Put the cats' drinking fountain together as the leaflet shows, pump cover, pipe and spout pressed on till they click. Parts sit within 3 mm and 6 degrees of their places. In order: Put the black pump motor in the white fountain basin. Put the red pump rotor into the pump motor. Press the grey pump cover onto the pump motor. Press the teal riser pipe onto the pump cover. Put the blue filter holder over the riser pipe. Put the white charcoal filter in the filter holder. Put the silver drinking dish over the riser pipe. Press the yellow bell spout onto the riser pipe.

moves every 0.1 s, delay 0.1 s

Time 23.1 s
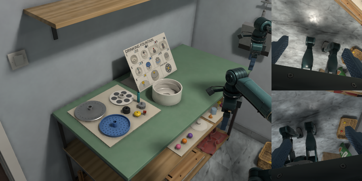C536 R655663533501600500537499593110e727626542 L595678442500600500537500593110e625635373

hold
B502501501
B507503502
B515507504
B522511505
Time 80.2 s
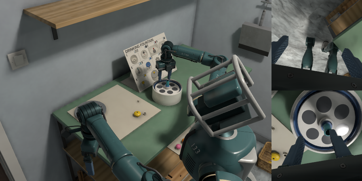C536 R538706563499600503593500537051e608666537 L465678391500600500516500599110e509634330

R446505482504490502500e452541518
R446507483504488503500e446549513
R447507483504488503500e441550505
R447508482504488503500e444536499
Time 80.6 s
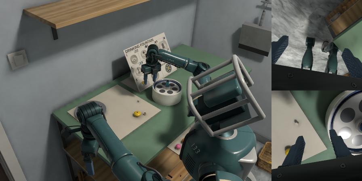C536 R517709557495600507587501550051e585686543 L465678391500600500516500599110e510634330

R446508481505487503500e451518495
R445506481505486504500e456507493
R445507482505486504500e461499492
R446508482505486504500
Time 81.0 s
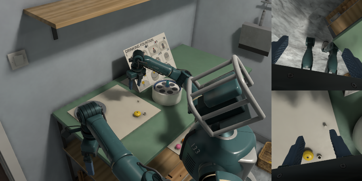C536 R491712548488598513573500568051e565691540 L465678391500600500516500599110e510634330

R446508482504486505500
R445509482503486505500
R445509482503487505500
R446509481503488505500
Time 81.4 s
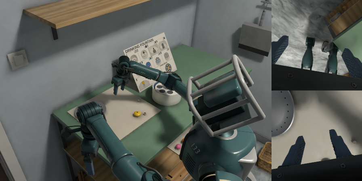C536 R470715541480597515560500580051e547692533 L465678391500600500516500599110e509634330

R447510482503489505500
R447512482503490504500
R448513483502491504500
R456517485501492504500
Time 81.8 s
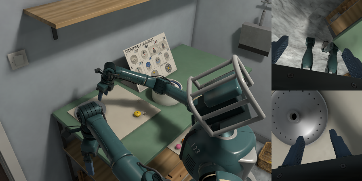C536 R447719533473595515546500589051e531691522 L465678391500600500516500599110e510634330

R467518489501494503500
R482512495
R494505499
hold
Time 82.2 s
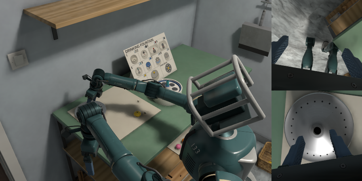C536 R435725529469594514540500592051e524690515 L465678391500600500516500599110e509634330

hold
R500501501
hold
R499506501
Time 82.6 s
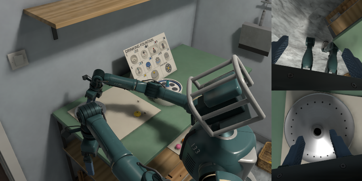C536 R435725530469594514540500592051e525690515 L465678391500600500516500599110e509634330

R496516503
R494522503500500500490
R494520503
R496513502
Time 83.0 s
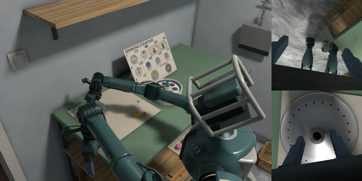C536 R433733531469594514540500592042e523693513 L465678391500600500516500599110e509634330

R499506500
hold
hold
R500500500500500500482
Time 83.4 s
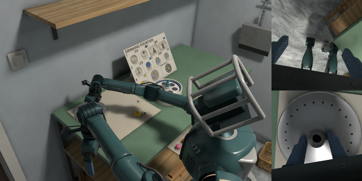C536 R433734531469594514540500592037e523693513 L465678391500600500516500599110e509634330

hold
hold
hold
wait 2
R503490502500501500490
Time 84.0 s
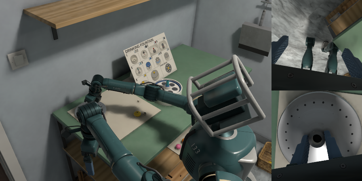C536 R432734531469594514540500592031e523693513 L465678391500600500516500599110e509634330

R509480503500502500500
R522474507500504500500
R535475512500506500500
R544477516499507500500e534505532
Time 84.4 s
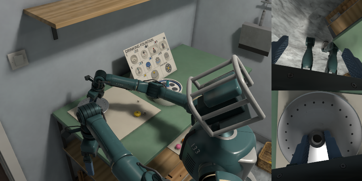C536 R444724534469594516547500589031e531692521 L465678391500600500516500599110e509634330

R547480516499508500500
R548483516500509499500
R549484517500510499500
R549485517499511499500
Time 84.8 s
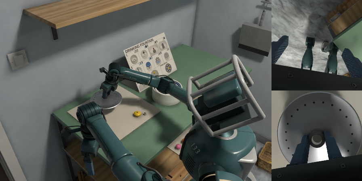C536 R465716541472594520558500581031e547693533 L465678391500600501516499599110e509634330

R549486517499512500500
R549486516500512500500
R549486516500512499500
R549486516499512499500
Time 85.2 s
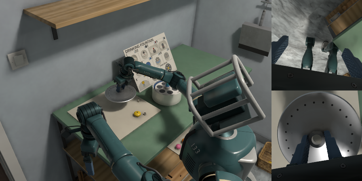C536 R483711547475594524570500571031e565690540 L465678391500600500516500599110e509634330

R550486517499512499500
R550486517500512500500
R549486516500512500500
R549486516499512500500
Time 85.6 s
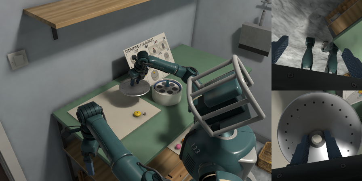C536 R505705554480594528582500557031e584684543 L465678391500600500516500599110e509634330

R549486516499512499500
R549487516500511499500
R549488516500510500500
R550489516500510500500
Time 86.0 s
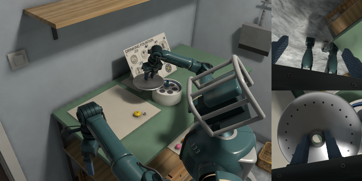C536 R526699561485594531590500543031e604675540 L465678391500600500516500599110e509634330

R550490516500509500500
R549495516500508500500e541490481
R545500515500507500500
R532509510500505499500
